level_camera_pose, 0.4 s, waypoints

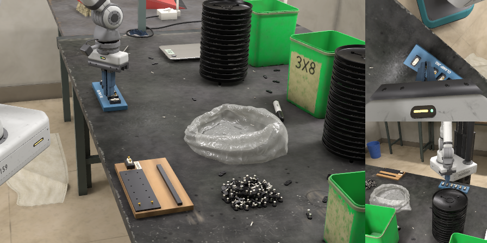R -197 581 1469, 0 100 0, -87 0 49, 4. Camera 1385, 1 42 91, 100 -3 0
R451645617500600500413500549004

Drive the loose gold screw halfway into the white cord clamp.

R450646619500600499487501599000
